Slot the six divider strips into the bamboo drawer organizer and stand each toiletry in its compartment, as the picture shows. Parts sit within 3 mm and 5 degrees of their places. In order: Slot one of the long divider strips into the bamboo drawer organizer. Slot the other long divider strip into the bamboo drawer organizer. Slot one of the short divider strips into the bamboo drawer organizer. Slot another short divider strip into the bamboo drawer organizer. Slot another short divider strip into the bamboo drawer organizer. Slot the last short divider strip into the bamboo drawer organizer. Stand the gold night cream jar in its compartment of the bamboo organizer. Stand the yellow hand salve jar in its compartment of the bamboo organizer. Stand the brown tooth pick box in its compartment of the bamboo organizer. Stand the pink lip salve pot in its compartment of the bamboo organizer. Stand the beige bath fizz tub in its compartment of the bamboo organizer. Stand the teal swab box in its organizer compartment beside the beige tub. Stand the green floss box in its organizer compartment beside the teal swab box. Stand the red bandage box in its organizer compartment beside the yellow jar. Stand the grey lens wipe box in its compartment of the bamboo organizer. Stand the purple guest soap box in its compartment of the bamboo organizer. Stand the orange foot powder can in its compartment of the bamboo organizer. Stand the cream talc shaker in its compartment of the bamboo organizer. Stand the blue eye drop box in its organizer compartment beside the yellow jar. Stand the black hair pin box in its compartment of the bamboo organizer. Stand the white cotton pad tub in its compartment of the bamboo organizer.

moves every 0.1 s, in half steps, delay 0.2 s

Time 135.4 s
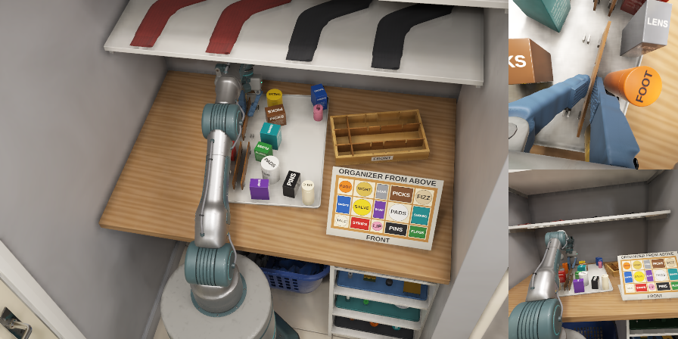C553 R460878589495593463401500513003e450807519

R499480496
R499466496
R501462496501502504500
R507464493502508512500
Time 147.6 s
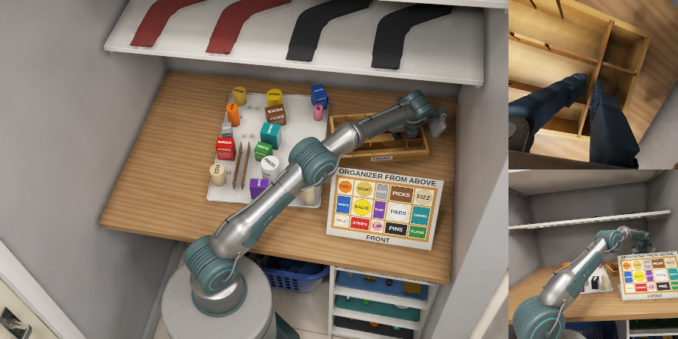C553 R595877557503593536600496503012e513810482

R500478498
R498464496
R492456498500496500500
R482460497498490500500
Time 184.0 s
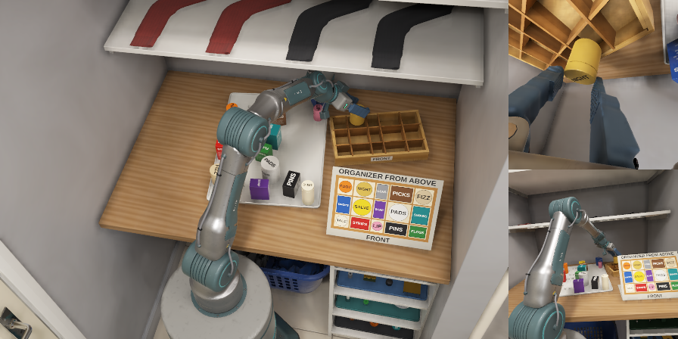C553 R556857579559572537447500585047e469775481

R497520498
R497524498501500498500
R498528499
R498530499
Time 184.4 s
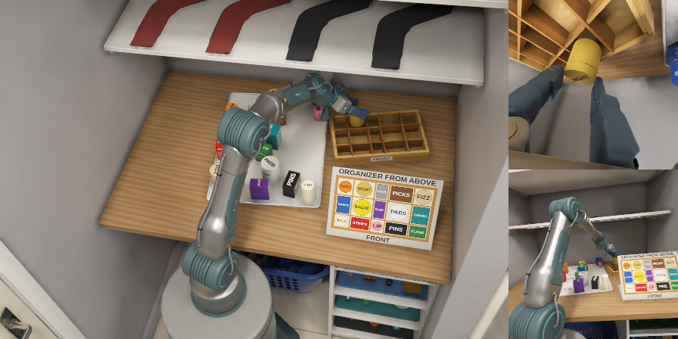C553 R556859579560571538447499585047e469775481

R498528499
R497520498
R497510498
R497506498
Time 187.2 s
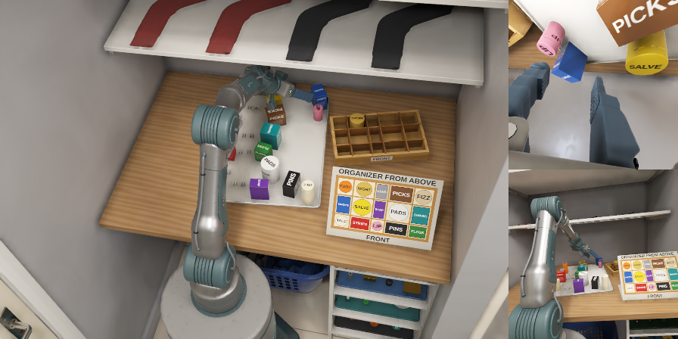C553 R501858603544571555422501563067e452772484

R421502534500484500500
R453506519500490500500
R479516508
R495518499501498502500
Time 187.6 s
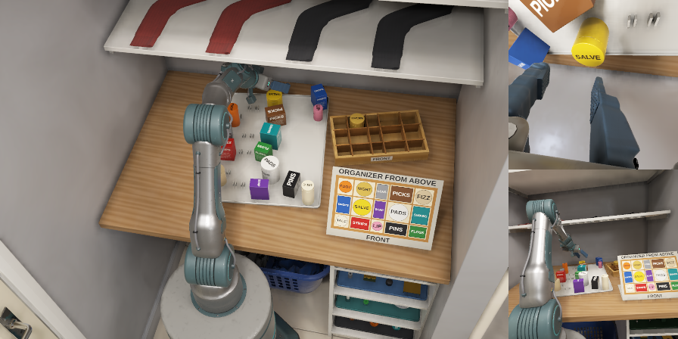C553 R482858612537571559415501553067e446773487

R501510497
hold
R501498497
hold
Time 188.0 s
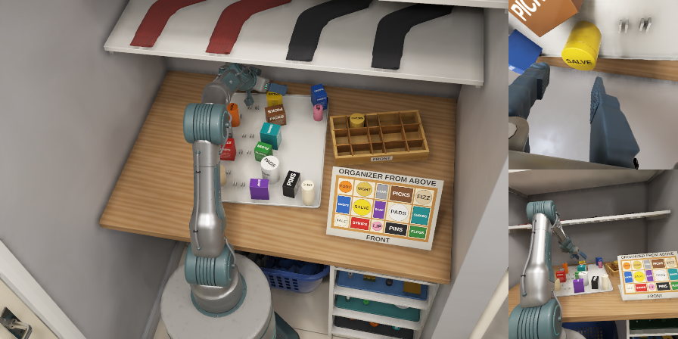C553 R480861613536572560414500551067e445774489

R501502497
R502512499
R502522499
R502528499
R502524496
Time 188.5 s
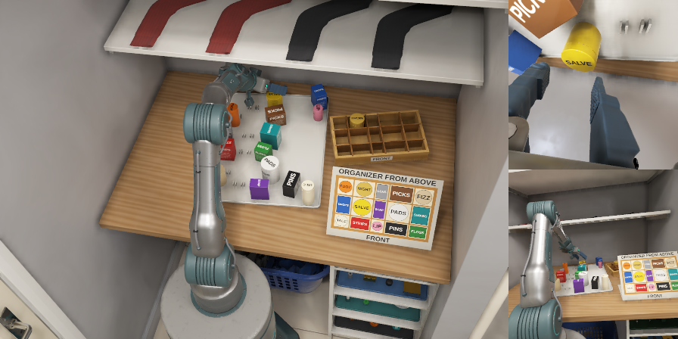C553 R480862613536572560414500551067e446774489

R504518495
R504508495500500500486
hold
hold
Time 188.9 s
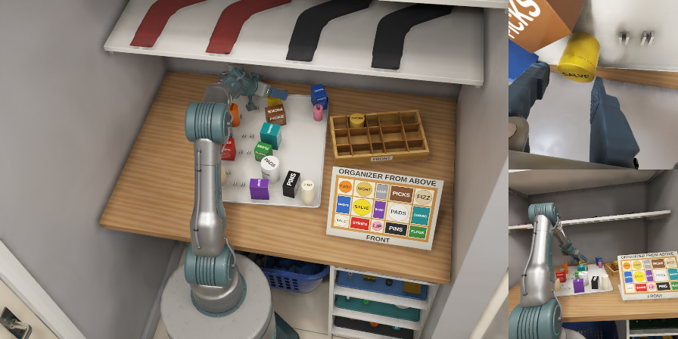C553 R481868613536572560414500551067e446776491

hold
R501490497
R501474497500500500497
R510462494
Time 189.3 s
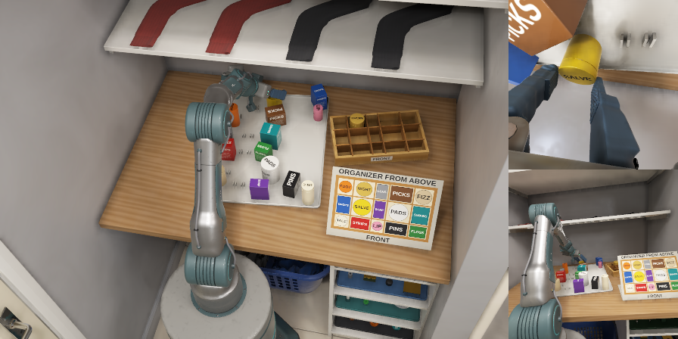C553 R481868613536572560414500551055e446776491

R529460490502498499500
R554458477502494499497
R578454463499490498497
R592454447497490499497
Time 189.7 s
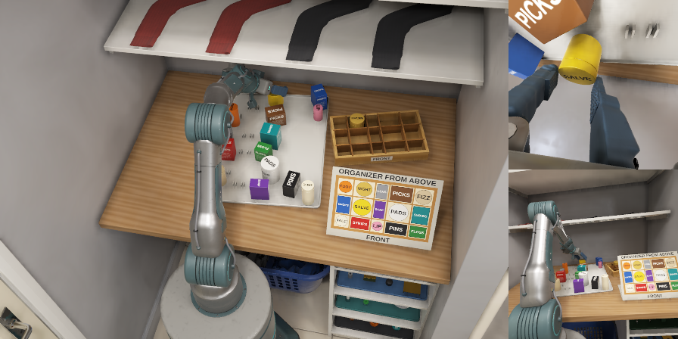C553 R484862612536571560414500551055e447774489

R594460434497492499497
R590468425496492500500
R584474421496492500500
R581480418496492500500
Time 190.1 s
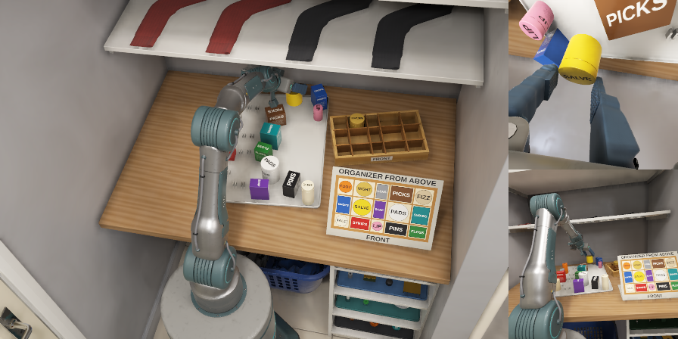C553 R501854602532572562411501545055e453770479

R580486416496492500500
R584492412496490500500
R588498408497490499500
R590502410497488499500
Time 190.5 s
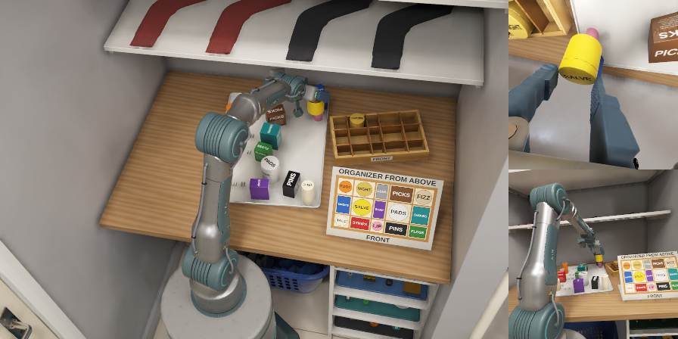C553 R519850585528574562408501540055e458766469

R593508415499488498500
R588514435502486499500
R576520456506484500500
R553520476506486500500
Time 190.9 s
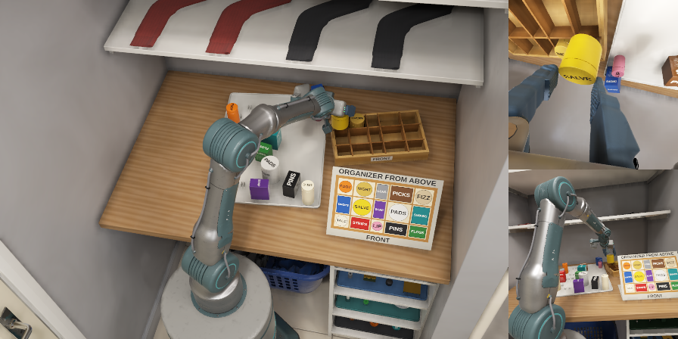C553 R538851567523574563405502532055e464765462

R530518490
R509510496501498498500
hold
hold
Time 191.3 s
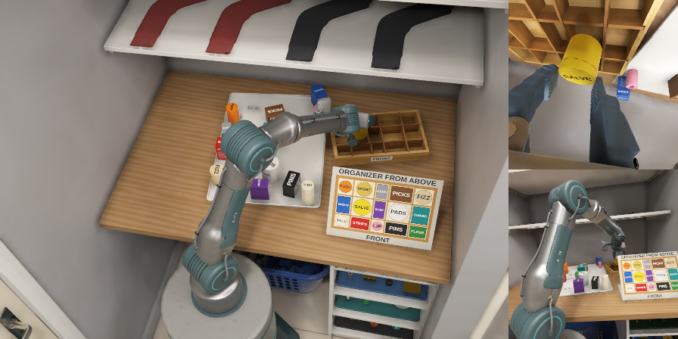C553 R550856561516572567403500524055e474768462

R498496499
hold
R498500500502500500500
R498506499504500499500
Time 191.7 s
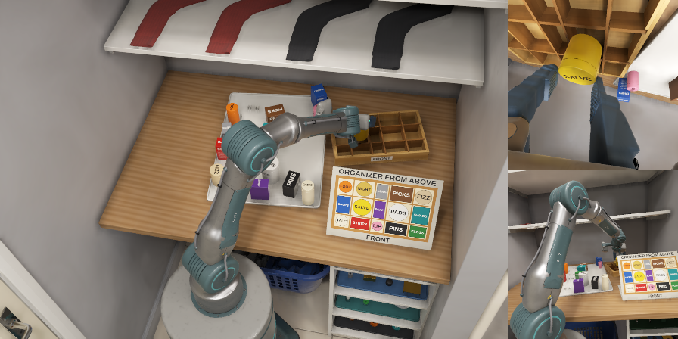C553 R551856561517572568403501524055e474768462

R498514499504500499500
R498522499
R498528499
R498530499
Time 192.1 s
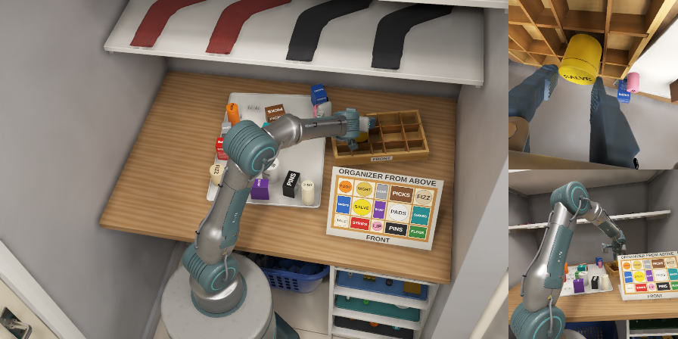C553 R551859561517570569403500523055e475769463

R498528499
R498524499
R496516499
R496510499
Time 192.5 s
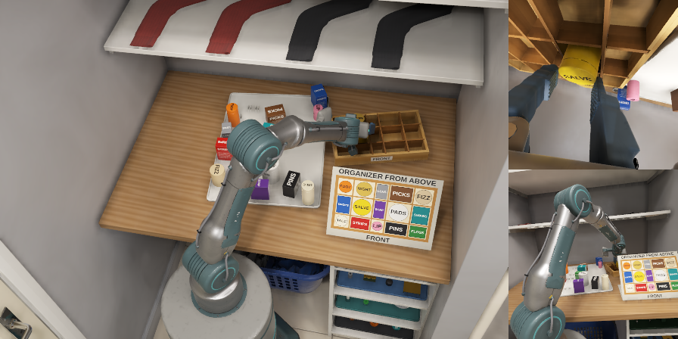C553 R551866561517570569403500523055e477770465

hold
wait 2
R499500496500500500510
R499500496500500500506
hold
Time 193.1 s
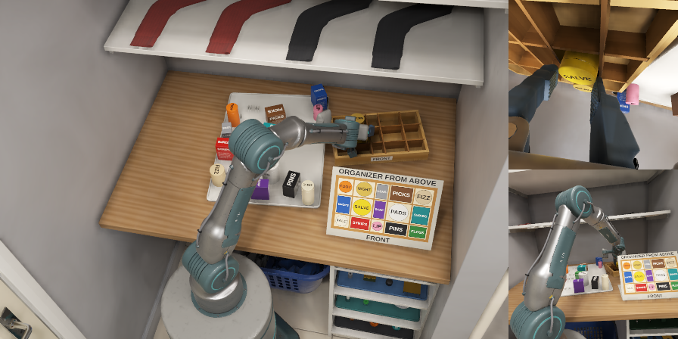C553 R551868561517570569403501523055e478771465

hold
hold
hold
R496494501
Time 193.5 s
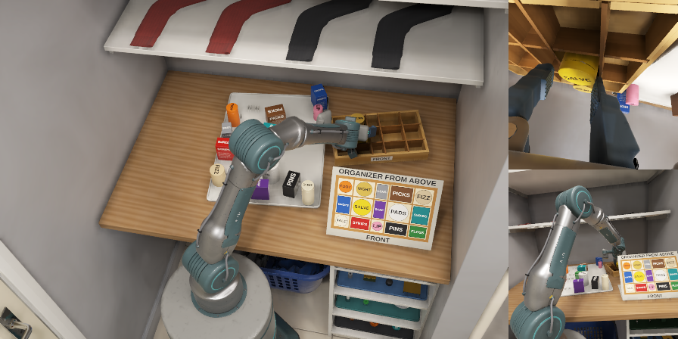C553 R551868561517570569403500523061e478771465

R494492501
R494484499
R494472499
R486468501500498500514
R469476509498496500500
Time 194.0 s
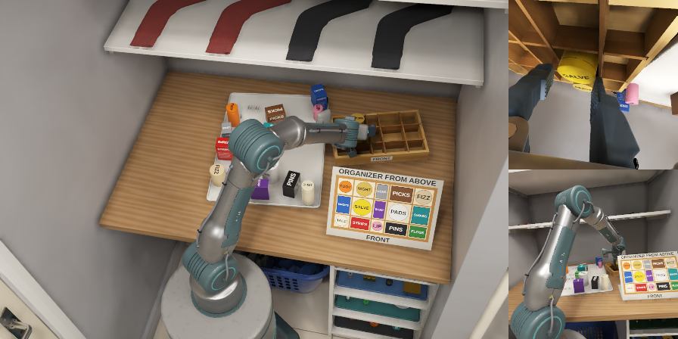C553 R550867561517570569403501523061e477771465

R443482519496490501500
R412484530496484501500
R389484535494482501500
R377486539494480501500
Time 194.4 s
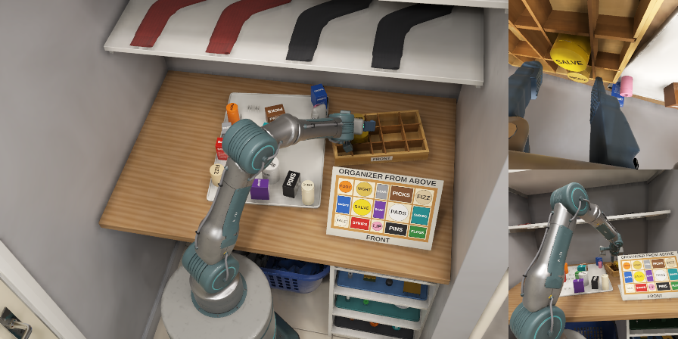C553 R544862563514571569402500520075e473769464

R372486542494478501500
R371488543494476501500
R370488543494476500500
R370488543492476500500
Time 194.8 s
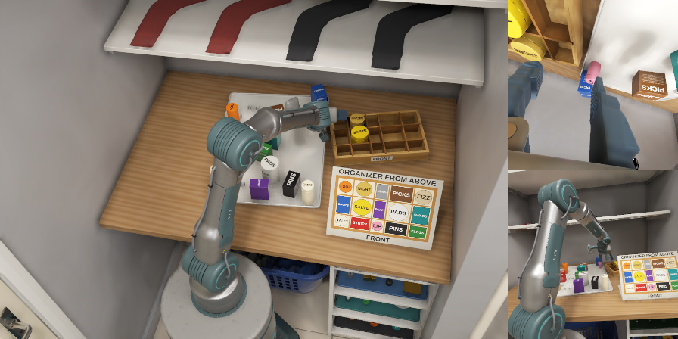C553 R520860571505574567400501506075e464766464

R375490542492478500500
R381490539494478502500
R400494533496482502500
R428498524496486499500
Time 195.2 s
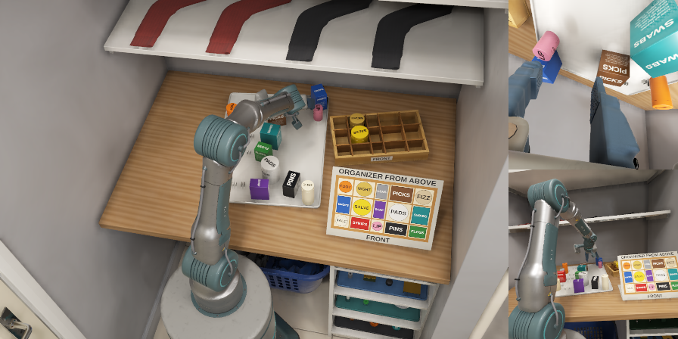C553 R494858581495578563401501490075e456764466

R457506513498492500500
R481516504500496502500
R494520499
hold
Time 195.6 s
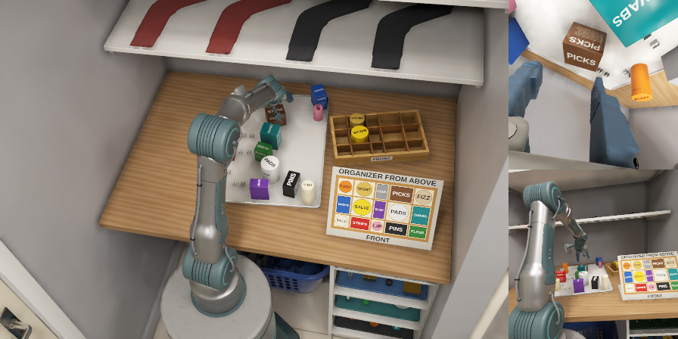C553 R478858586489580559402501480075e453765469

hold
hold
hold
hold
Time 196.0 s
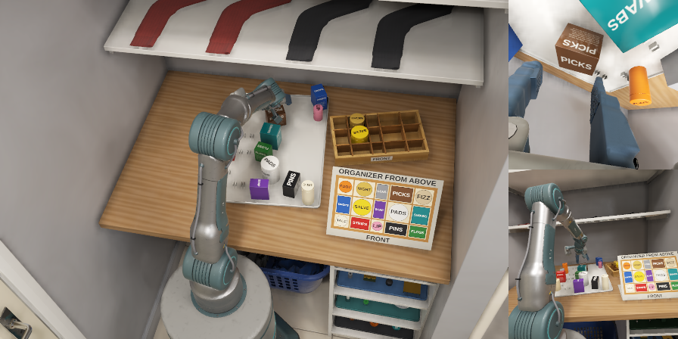C553 R477861587488580559402500480075e453765470

hold
hold
R500498500
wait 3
R498508498
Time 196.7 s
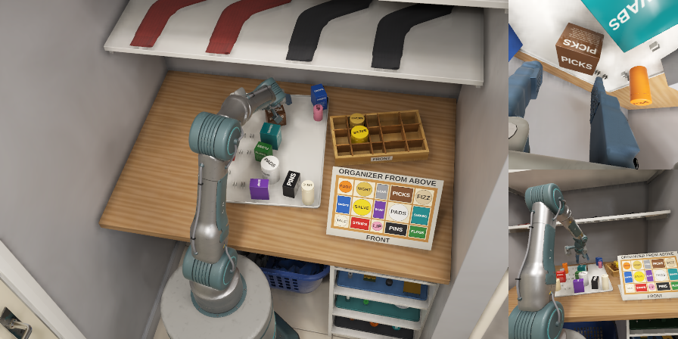C553 R477861587488580559402500480075e453766470

R499520496
R498530498
R500532498
R502526498
R504514499500500500485
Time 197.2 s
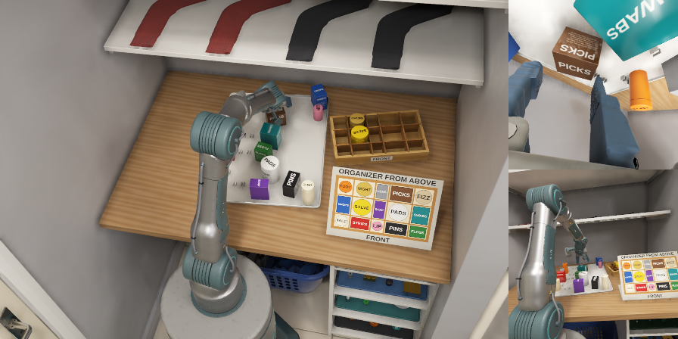C553 R477865587488580559402500480075e454766472

hold
hold
hold
R498496498
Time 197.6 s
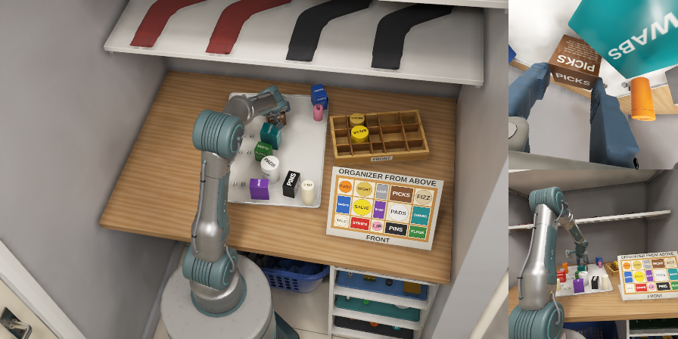C553 R478869587488580559402500480064e455767474

R498484498500500500496
R502470498
R517462495500502498500
R536462493502504498500
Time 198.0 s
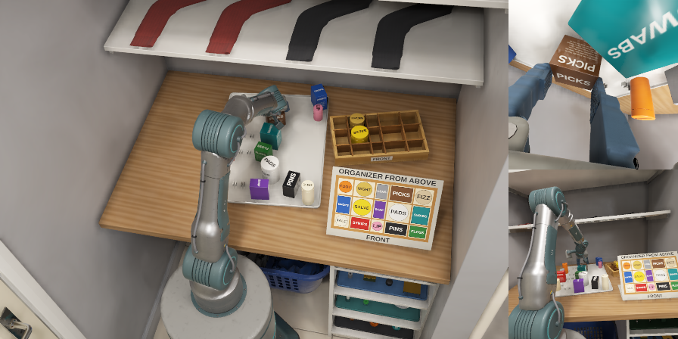C553 R478868587488580559402500480063e455767473

R564458489502506498500
R589454486503506496500
R605454484505508497500
R613458484505508497500
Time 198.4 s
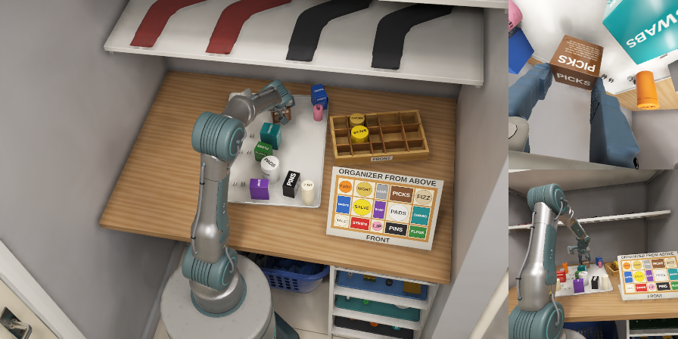C553 R485860586490579560402501482063e456766470

R617466484504508499500
R619474483502508498500
R622482485502508500500
R624488485502508500500
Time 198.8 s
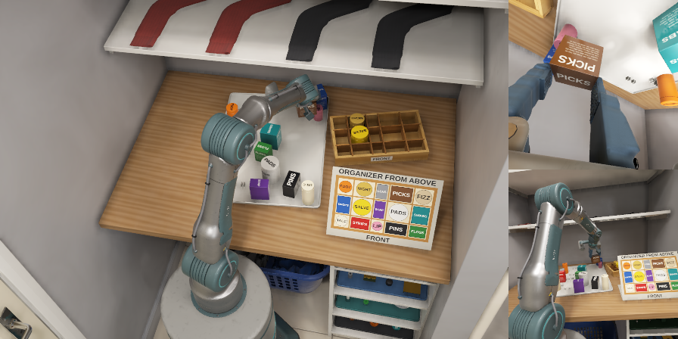C553 R508852582494578563401503487063e463767469

R625494486504506501500
R623496485502506500500
R622500486500506500500
R622506486498506500500
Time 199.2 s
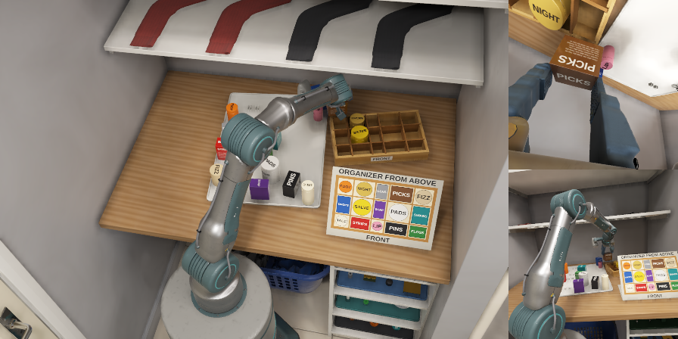C553 R534850579496577564400502491063e475772472

R619512488496506500500
R611516488496506500500
R591518491496504500500
R566518493496502498500
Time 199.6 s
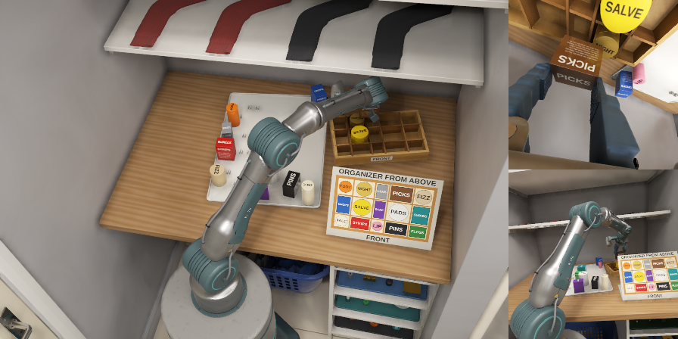C553 R561852576497578563400500495063e490783476

R538516495498502498500
R514514496
R502506498
R498500498
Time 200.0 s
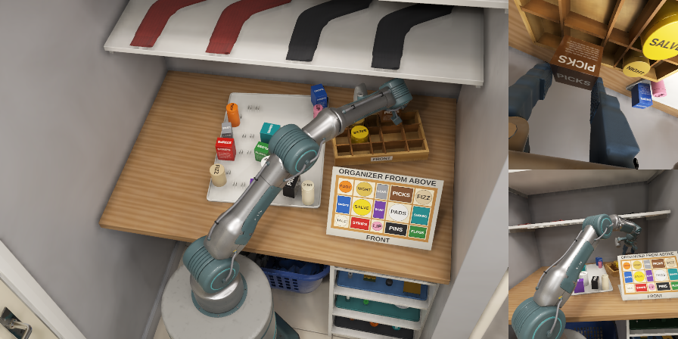C553 R576856575498580560400500497063e501794480

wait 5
R496496498
hold
hold
R496496500
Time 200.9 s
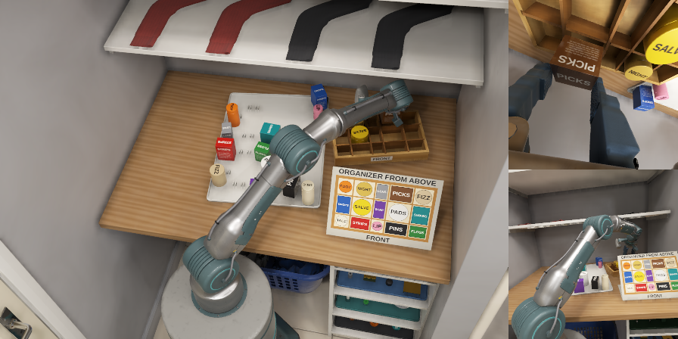C553 R576857575499579561400501497063e501794480

hold
R496498498
R498504498502500502500
R498514498
R498522498
R498526498
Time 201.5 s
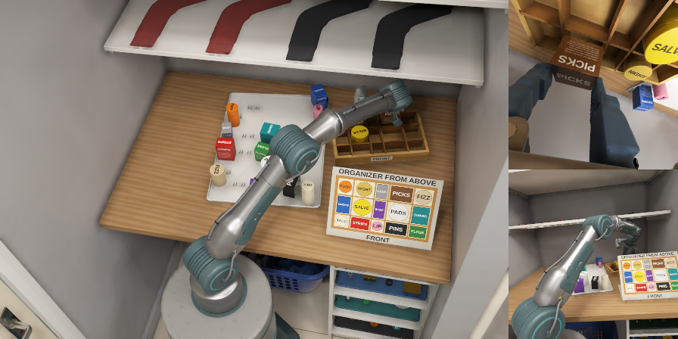C553 R576858575498579561400500497063e501794480

R498530498
R498530498
R498524498
R496516498
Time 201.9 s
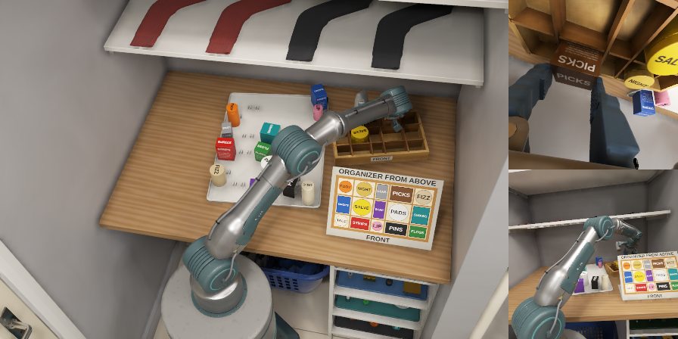C553 R576864575498579561400499497063e502795480

R496508498
R498502498
hold
R498498498
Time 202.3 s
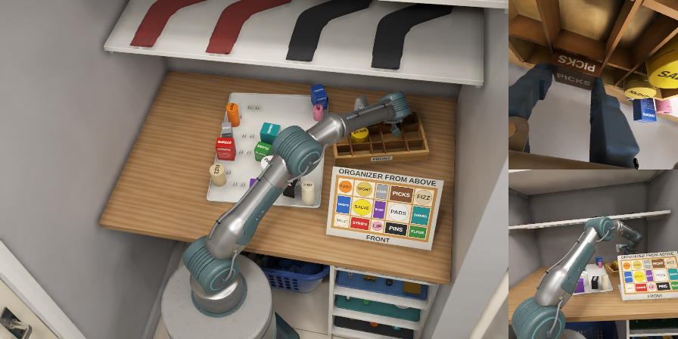C553 R576868575498579561400499497063e503796480

hold
hold
R498498500500500500510
R498498500500500500507
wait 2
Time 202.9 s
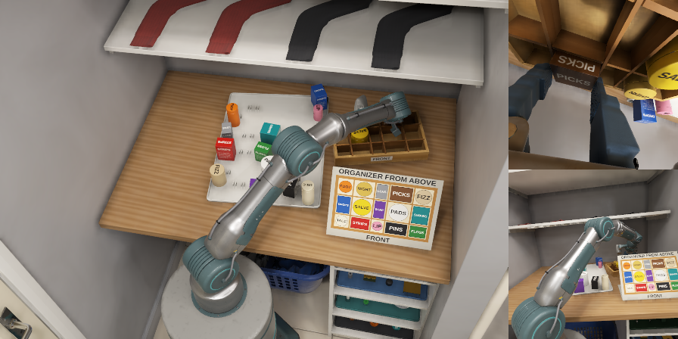C553 R576869575498579561400500497063e503796480

R496494498
R494490498
R494482498
R494472498
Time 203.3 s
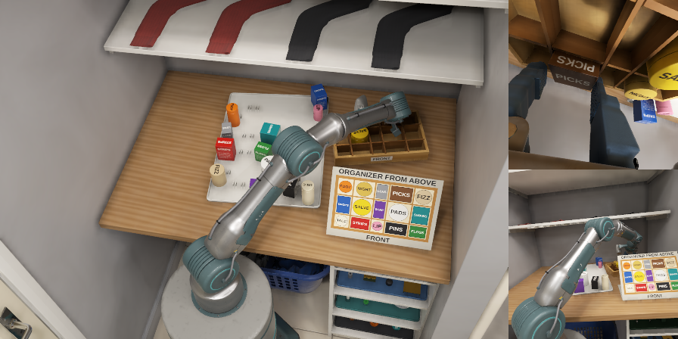C553 R576869575498579561400499497070e503796480

R488468500500500500473
R476472504
R452478511500502500500
R422482521
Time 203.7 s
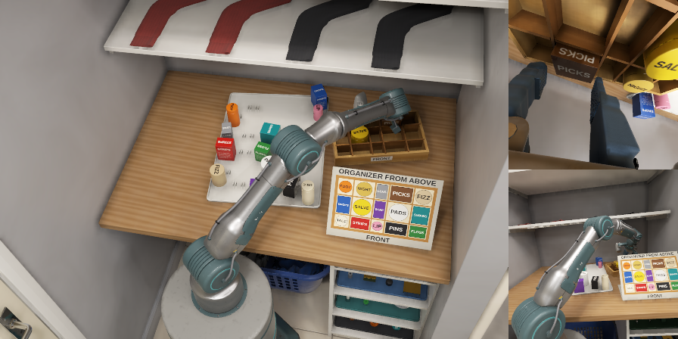C553 R575864575498579561400500497070e501794480

R396484527500502498500
R382486529500502498500
R376486531498504500500
R374488533
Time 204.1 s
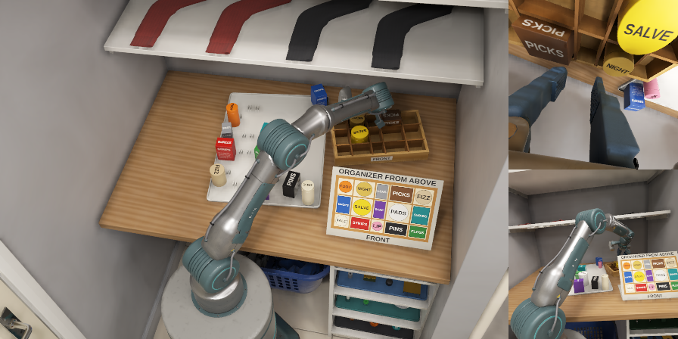C553 R561861579499579561400500499043e492786479

R376488532498502500500
R382492529
R400494523500502500500
R428498517
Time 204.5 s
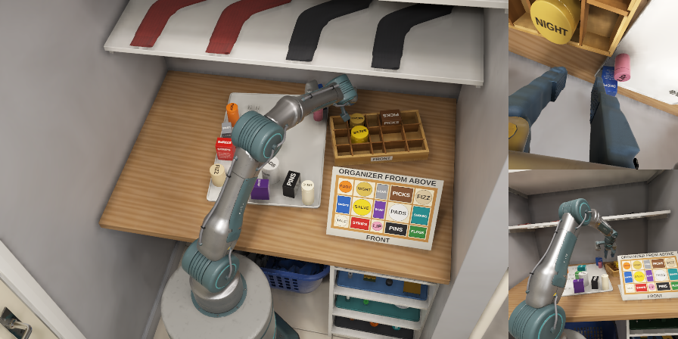C553 R536859586501580561400500501043e477776478

R456506511
R480516504
R494518500
R500508498
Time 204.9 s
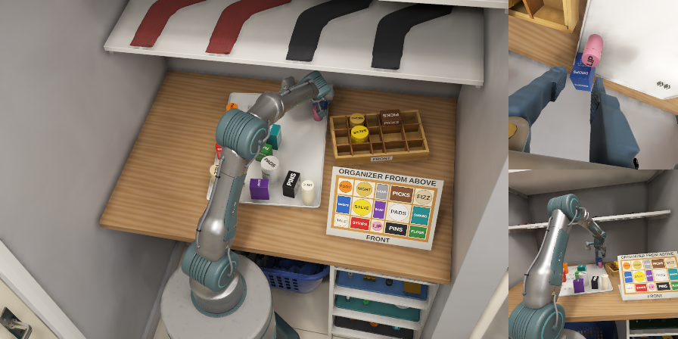C553 R520859590502580561400501502043e469773478

hold
hold
R498508498
R498518498
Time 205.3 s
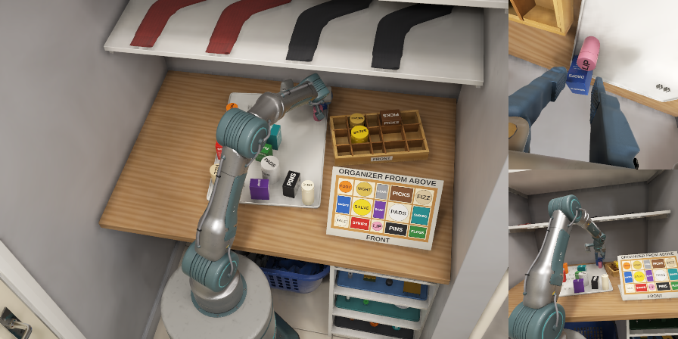C553 R519862591501580561400500502043e469773479

R498526498
R500528498
R502522498
R504512498500500500485
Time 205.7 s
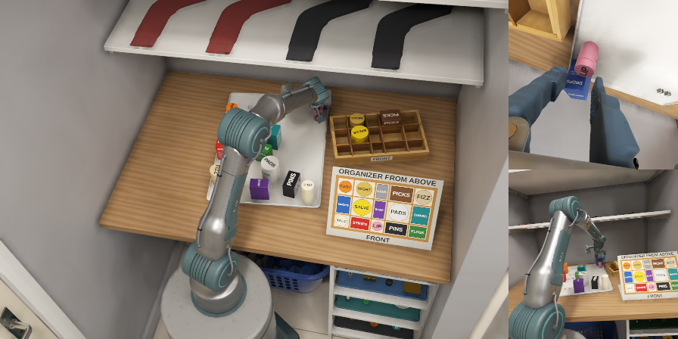C553 R519866590501580560400500502043e470774480

R502502498
hold
hold
R498494498
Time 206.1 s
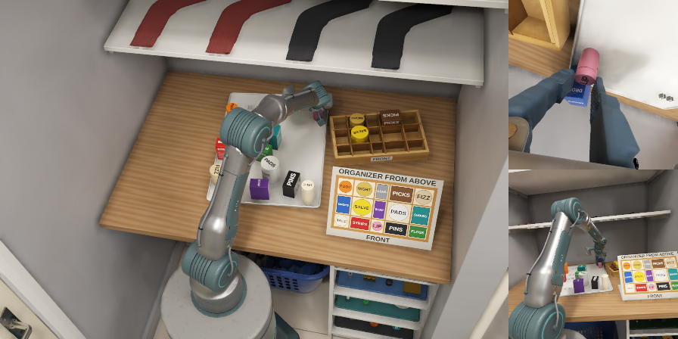C553 R520869590501580560400500502031e471775481

R498482498500500498496
R500466496
R508454482500502500500
R520448464500504502500
R541444441500506502500
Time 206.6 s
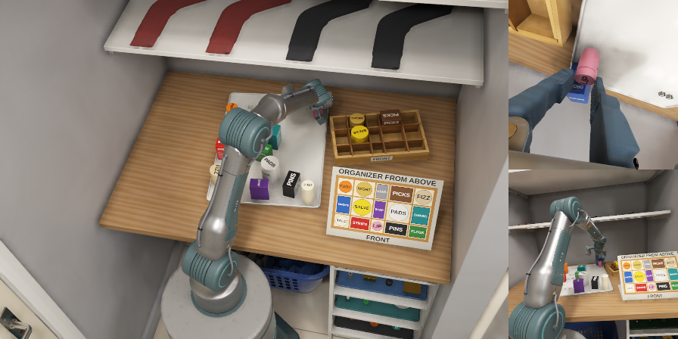C553 R520866590502580560400501502031e470774480

R559440424500508502500
R578448414500512500500
R590462411498514498500
R596478412498514496500
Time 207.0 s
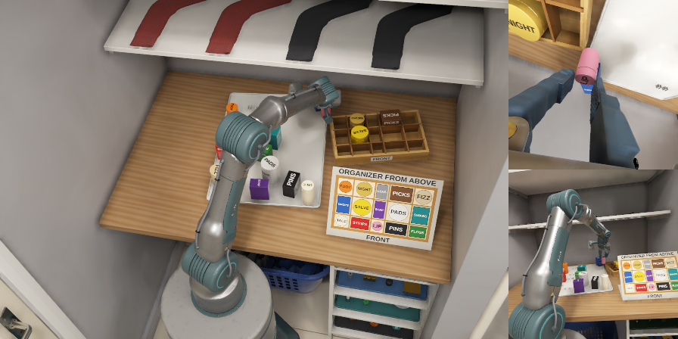C553 R528855579503579561400499506031e470770471

R598490414498514496500
R599502416500514498500
R595514421500512498500
R580524435500510500500
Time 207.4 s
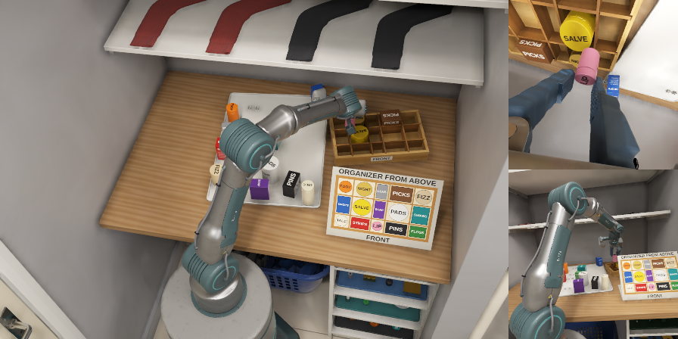C553 R548850561510580559401501516031e473768463

R560528451
R535524472500504500500
R515518486
R503508495
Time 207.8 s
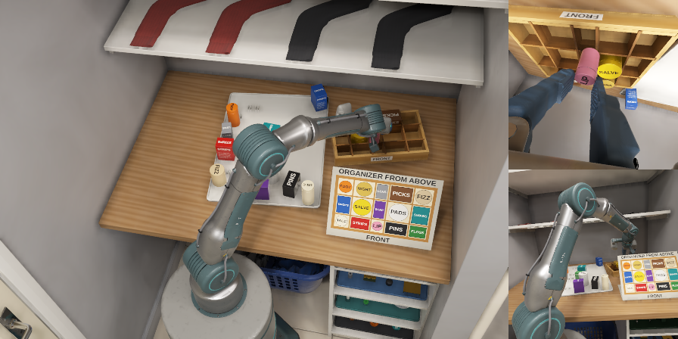C553 R565855547513580559403500522031e481771461

hold
hold
hold
R498502499
